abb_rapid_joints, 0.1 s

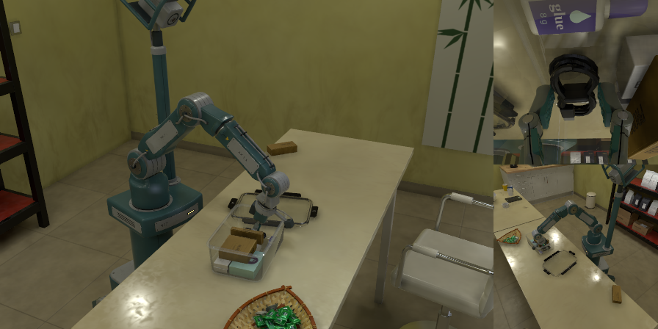R joints -8 40 86 -6 73 -13, 525 55 891, -32 -14 -94, 40 -92 0, 37. Base. Camera 1515 -963 1807, -64 64 -43, 71 70 -2
MoveAbsJ [-8.2,40.1,86.3,-5.6,73.2,-12.7], vmax, fine, tool0;
g_MoveTo 37.0;
Set_base [0.0,0.0,0.0];

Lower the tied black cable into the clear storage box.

MoveAbsJ [-8.2,41.1,86.7,-5.7,71.7,-12.6], vmax, fine, tool0;
g_MoveTo 0.0;
Set_base [0.0,-0.1,0.0];
